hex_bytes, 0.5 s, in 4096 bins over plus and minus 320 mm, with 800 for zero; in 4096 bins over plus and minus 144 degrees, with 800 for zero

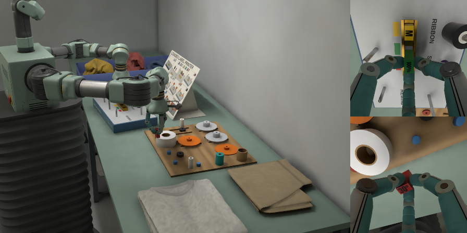R -73 753 1598, 0 100 0, -57 0 -82, 10, tips 0 -15 147, 10 5 146, -12 7 147. L -276 752 2012, -3 100 5, 57 -3 82, 10, tips 0 15 146, 12 -7 147, -10 -5 146. Base. Camera 866, 0 40 92, 100 0 0

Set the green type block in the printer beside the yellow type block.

8017FE804800800800FFF8008008008008008008008008007FB80081D8067FC7F9FFF800800800800800800800800800800800800
